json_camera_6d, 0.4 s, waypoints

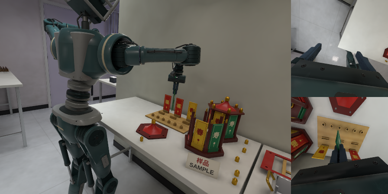R 202 -32 1043, -9 96 28, -94 -17 30, 3. L -424 -319 1285, -8 96 27, 81 22 -54, 110. Base. Camera 463, 9 -96 -27
{"right": {"position": [0.202, -0.032, 1.043], "rotation": [-0.336, 0.236, -0.912, -0.938, -0.172, 0.301], "gripper": 0.003}, "left": {"position": [-0.424, -0.319, 1.285], "rotation": [0.578, -0.181, 0.795, 0.812, 0.221, -0.540], "gripper": 0.110}, "base": [0.000, 0.000, 0.000]}

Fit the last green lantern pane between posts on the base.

{"right": {"position": [0.231, -0.015, 1.000], "rotation": [0.303, 0.297, -0.905, -0.948, 0.002, -0.317], "gripper": 0.000}, "left": {"position": [-0.424, -0.319, 1.285], "rotation": [0.578, -0.181, 0.795, 0.812, 0.221, -0.540], "gripper": 0.110}, "base": [0.000, 0.000, 0.000]}
